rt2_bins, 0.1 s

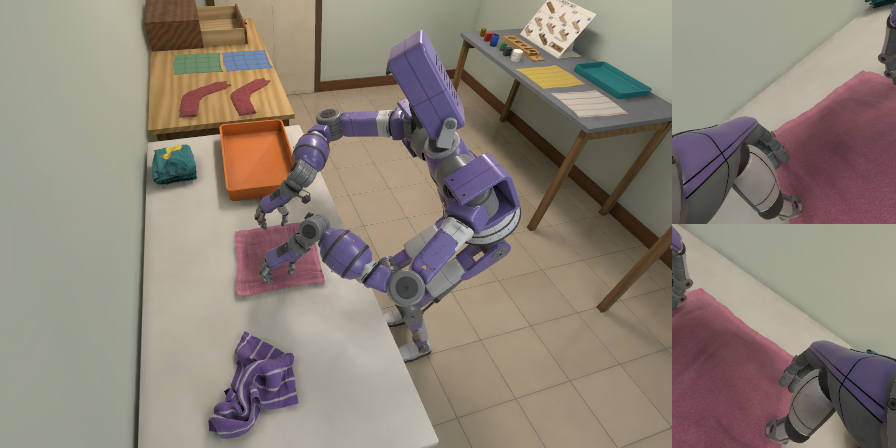R 598 -114 51, 0 0 -100, 100 -8 0, 46, tips 15 16 125, 21 78 125, 4 77 125, -12 78 122. L 617 93 49, 0 0 -100, -100 8 0, 46, tips 15 -16 125, 21 -77 125, 4 -77 125, -13 -78 122. Base. Camera 715 852 1034, -23 -66 -71, -96 28 5

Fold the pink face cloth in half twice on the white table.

0 128 128 122 128 128 128 131 128 128 128 128 128 128 128 128 128 128 128 128 128 128 123 128 128 128 133 128 128 128 128 128 128 128 128 128 128 128 128 128 128 128
